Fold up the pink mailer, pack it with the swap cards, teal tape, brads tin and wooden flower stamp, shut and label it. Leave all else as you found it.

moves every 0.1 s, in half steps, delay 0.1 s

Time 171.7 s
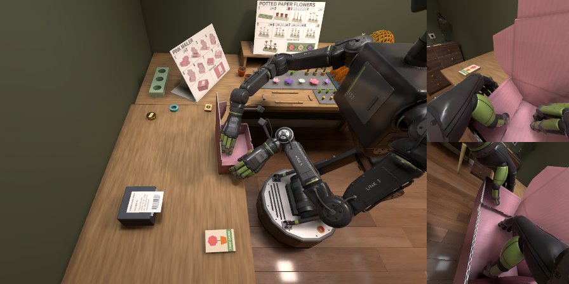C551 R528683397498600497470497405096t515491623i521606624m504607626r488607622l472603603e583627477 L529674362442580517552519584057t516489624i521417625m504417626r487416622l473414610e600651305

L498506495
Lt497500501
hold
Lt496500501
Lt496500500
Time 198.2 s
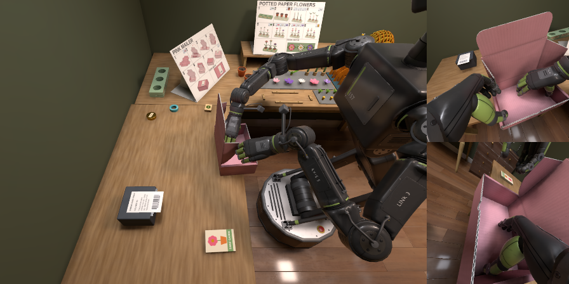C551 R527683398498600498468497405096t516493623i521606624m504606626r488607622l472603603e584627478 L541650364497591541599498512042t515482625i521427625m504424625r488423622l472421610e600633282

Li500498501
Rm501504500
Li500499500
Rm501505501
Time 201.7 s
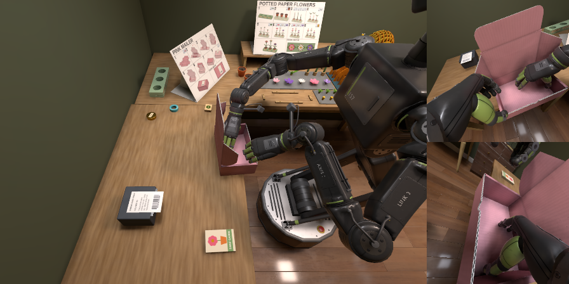C551 R527684398498600499469498405096t516493623i521606624m504614624r488607622l472603603e583627477 L546650363497593536599499512043t515482625i521424626m504424625r488423622l472421610e599632282

Rm500495501
Rm500493502
Rt497500500m500491502
Rm500490502
Rm500488503
Rm500487503
Rm500485503
Rm500484503
Rm500483503
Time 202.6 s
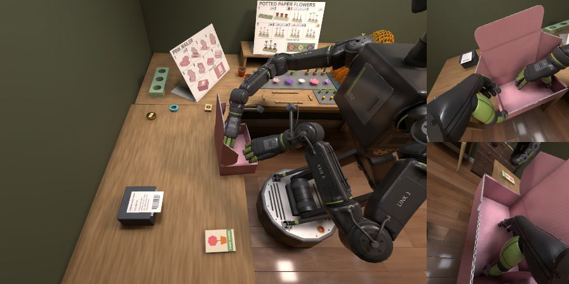C551 R527684398499600499469499405096t515492623i521606624m504613623r488607622l472603603e583627477 L546650363497593537599499512043t515482625i521424626m504424625r488423622l472421610e599632282

Rm500483503
Rm500483503
Rm500484503
Rm500484503
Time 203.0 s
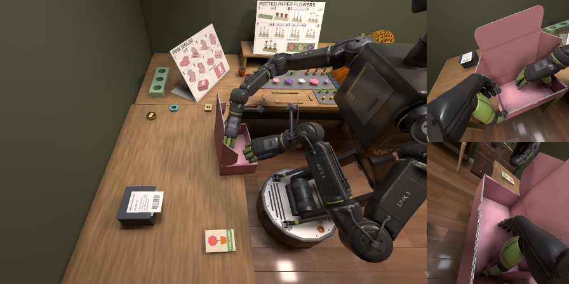C551 R527683398498600498469498405096t515492623i521606624m504608624r488607622l472603603e583627477 L546650363497593536599499512043t515482625i521424626m504424625r488423622l472421610e599632282

hold
Rm500487503
Rm500488503
hold
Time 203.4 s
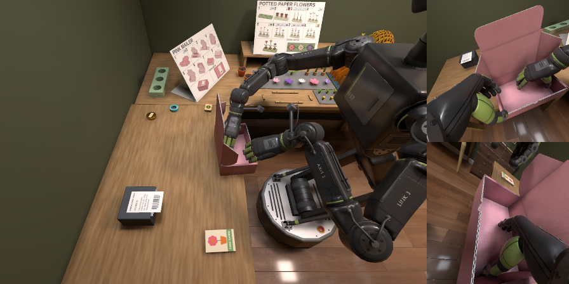C551 R527683398498600497470497405096t515492623i521606624m504603625r488607622l472603603e584627478 L546650363497593536599499512043t515482625i521424626m504424625r488423622l472421610e599632282

Rm499492503
Rm499494503
Rm499496503
Rm499497502
Rm499498502
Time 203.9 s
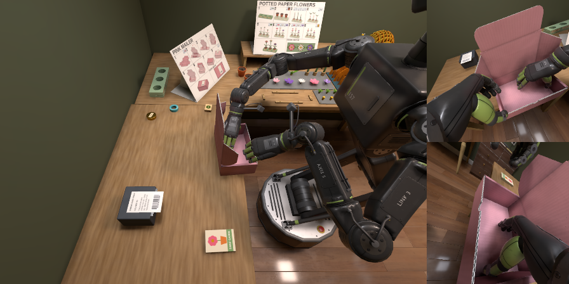C551 R528683398497600497470496405096t515492623i521606624m505601626r488607622l472603603e584627478 L546650363497593536599499512043t515482625i521424626m504424625r488423622l472421610e599632282

Rm499499502
Rm499500502
Rm499501501
Rm499502501
Rm498503501
Rm498504501
Rm498505501
Rt498499499
Rm498506500
Rm498507500
Rm498508500
Rm498509500
Rm498510500
Rm498511500
Rt499499499m498512499
hold
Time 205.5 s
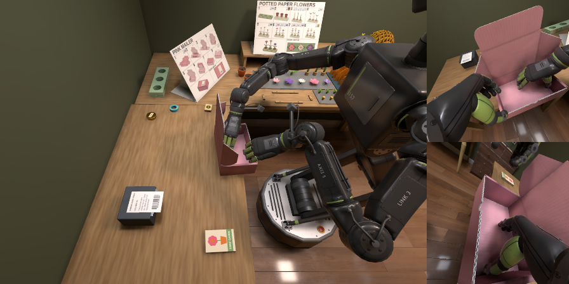C551 R528683398498600497470497405095t515494623i521606624m504603626r488607622l472603603e584627478 L546650363497593536599499512043t515482625i521424626m504424625r488423622l472421610e599632282

Rm498510499
Rm499507500
Rt499499500
Rm500501501
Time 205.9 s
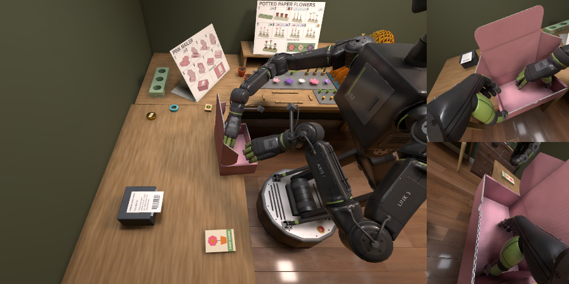C551 R528683398498600499469498405096t515493623i521606624m503613624r488607622l472603603e583627477 L546650363497593536599499512043t515482625i521424626m504424625r488423622l472421610e599632282

Rm500498501
Rt499499500m501495501
Rm501494501
Rm501492502
Rm501490502
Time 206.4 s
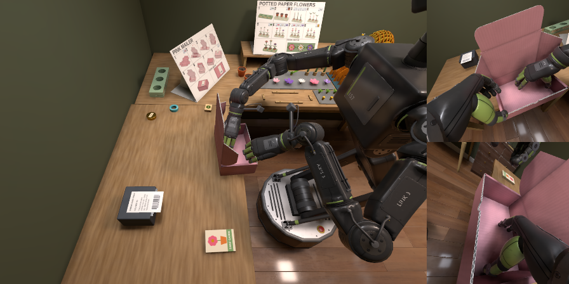C551 R527684398499600499469499405096t516493623i521606624m503615624r488607622l472603603e583627477 L546650363497593536599499512043t515482625i521424626m504424625r488423622l472421610e599632282

Rm501488503
Rm501487503
Rm501486503
Rm501484503
Rm501483503
Rm501483503
Rm501483503
Rm501483503
hold
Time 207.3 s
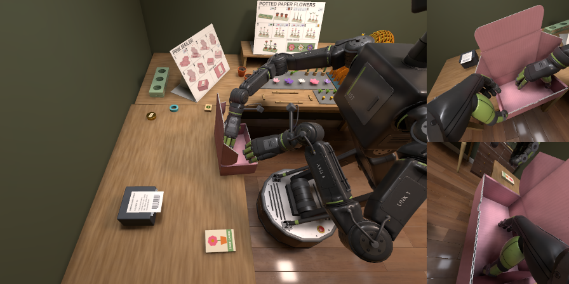C551 R527684398498600498469498405096t516492623i521606624m504609624r488607622l472603603e583627477 L546650363497593536599499512043t515482625i521424626m504424625r488423622l472421610e599632282

Rm500485503
hold
hold
Rm500487503
Rt498501500
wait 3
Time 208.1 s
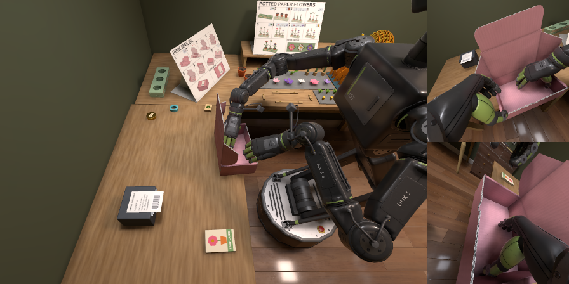C551 R527683398498600497469497405096t516491623i521606624m504606625r488607622l472603603e584627478 L546650363497593536599499512043t515482625i521424626m504424625r488423622l472421610e599632282

hold
Rm500488503
hold
R508522512t499519503i500485501m500485500r500488500l500490505 L502500481497508503500
R510506507t499519502m500488500e494490499 L509504445492520508500
R512482499t499517501i500488500r500489500l500490504 L513504421486532511500
R513456490t500512500i500489500m500487500r500489500l500489502 L515500421481546518500
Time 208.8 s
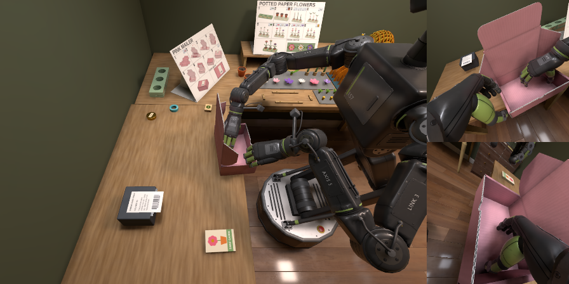C551 R528683399499600499469499405076t515504625i521591625m504598625r488596622l472594607e583626478 L546651355497594533600502502043t515482625i521424626m504424625r488423622l472421610e604630276

R511432490t500508500i500488500m500488500r500488500l500488501 L515498430477556523500
R511428494t500508500i500488500m500488500r500489500l500486501 L514498434477558523500
R514430497500502500500t500508500i500488500m500488500r500488500l500487500 L513498436475558522500
R518432499501508498500t500508500i500488500m500488500r500488500l500488500 L510498437475556522500
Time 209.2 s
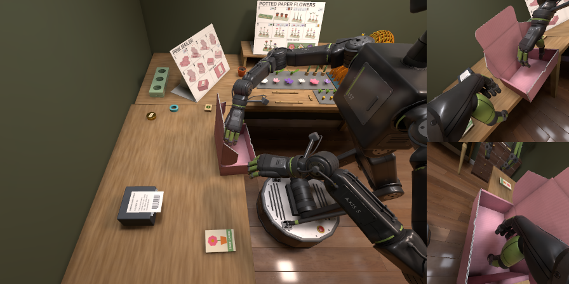C551 R530670397500600500469500405049t515515624i521577625m504582626r488582622l472578609e582621480 L549651339492598519591515462043t515482625i521424626m504424625r488423622l472421610e619617262

R524438495501524498500t500509500i500493500m500488500r500488500l500495500 L508498451482542516500
R534450493500546500500t500509500i500494500m500489500r500494500l500496500 L504498476492522508500
R543468491502564501500t500503500m500494500r500495500l500498500
R547486488502570501500t500504500m500497500r500497500
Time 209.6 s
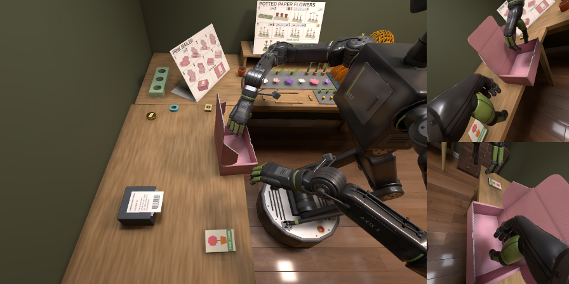C551 R537658395500600501442501419025t515526624i521566626m504566626r488568622l472568609e582616484 L550651331486598511577518439043t515482625i521424626m504424625r488423622l472421610e628608256

R545506482500570500500t501509498i500494499m500497499
R538528482500572500500t500502500i500500499m500499500
R527542483500566500500i500501500
R518552484499554502500
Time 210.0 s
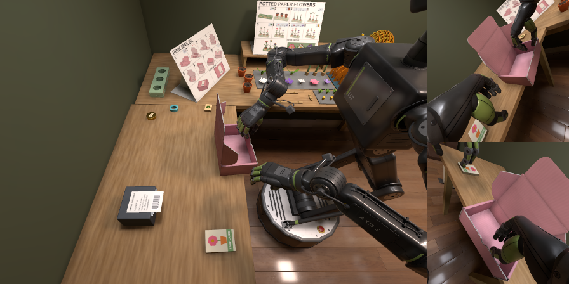C551 R545662391500600501410501457020t515529624i521564625m504565625r488566622l472568609e581623477 L550651331486598511577517439043t515482625i521424626m504424625r488423622l472421610e628608256

R513556486499536502500e503538464
R509556489500516500500e505528478 L503498503
R504542495t500505500i500495500m500495500r500494500l500495500
R505520498500500500500
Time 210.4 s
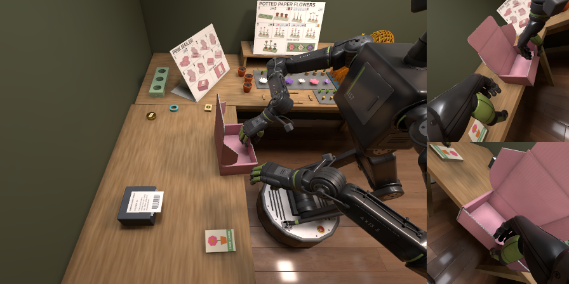C551 R547673389500600500404501473021t515528624i521565625m504565626r488566622l472568609e582629472 L550651331486598511577517439043t515482625i521424626m504424625r488423622l472421610e628608256

Rt500505500i500495500m500494500r500494500l500495500
Rt500505500i500495500m500494500r500494500l500495500
R501498503t500505500i500495500m500494500r500494500l500495500
Rt500505500i500495500m500494500r500494500l500495500
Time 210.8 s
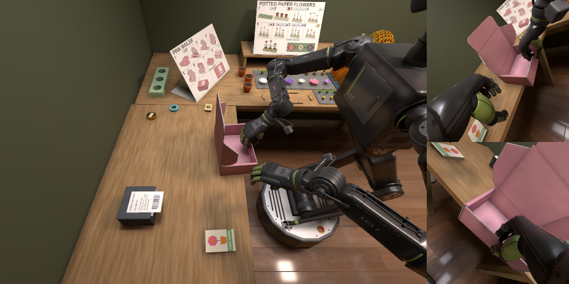C551 R547674388500600500404500473006t515536625i521557626m504556626r488556622l472559609e582630472 L550651331486598511577517439043t515482625i521424626m504424625r488423622l472421610e628608256

Rt500505500i500494500m500495500r500495500l500495500
Rt500505500l501495500
Rt500506498i500496498m500498499r500495499l501493500
Rt502518493i499491496m500495497
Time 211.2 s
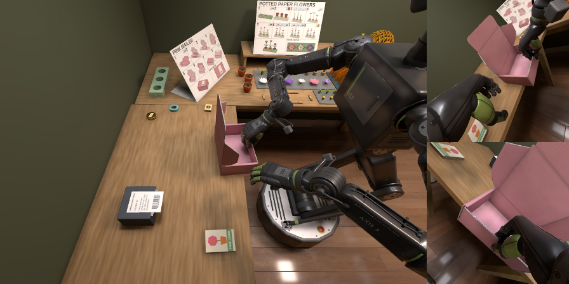C551 R547674388500600500404500473000t515538625i521554626m504552626r488551622l472554609e582630472 L550651331486598511577517439043t515482625i521424626m504424625r488423622l472421610e628608256

R492498499500504500500t503528486i498485492m501493495
R472498494500508500500t504530485i498483492m501492495r501496498
R458496492500512500500i499482492m501491495l500499500
R456496492499514502500
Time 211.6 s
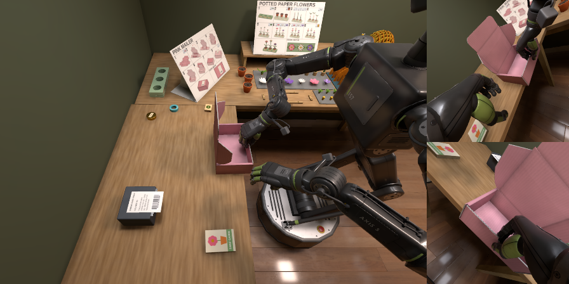C551 R543674388501600500403501477000t515541624i517554625m504552625r488548621l473549609e582630470 L550651331486598511577517439043t515482625i521424626m504424625r488423622l472421610e628608256

R466494494499512502500t502528486r500498499
R484496497m500493497
hold
hold
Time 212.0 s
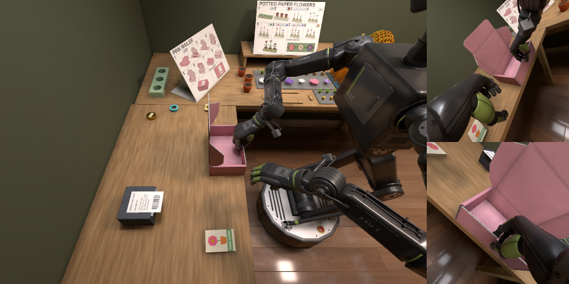C551 R537674386500600500401500483000t519540624i527553625m504550625r487548621l473549609e580630466 L550651331486598511577517439043t515482625i521424626m504424625r488423622l472421610e628608256

Rt497530485
hold
L504498502
L506498501
hold
Ri492482491r501496498
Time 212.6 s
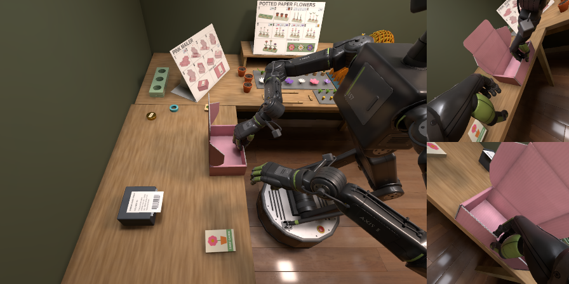C551 R537674386500600500401500483000t519540624i527552625m504550625r487548621l473549609e580630466 L550651331486598511577517439043t515482625i521424626m504424625r488423622l472421610e628608256

hold
hold
B502499501
Rt497529485m501492496 B509496503
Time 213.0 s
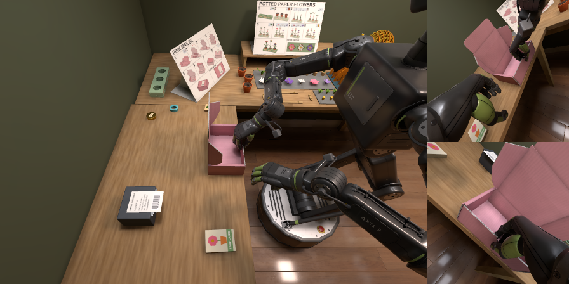C551 R537674386500600500401500483000t518540624i523553626m503551625r488548621l473549609e579630466 L550651331486598511577517439043t515482625i521424626m504424625r488423622l472421610e628608256

B521492507
L496498505 B533488512
B542485515
B549482517
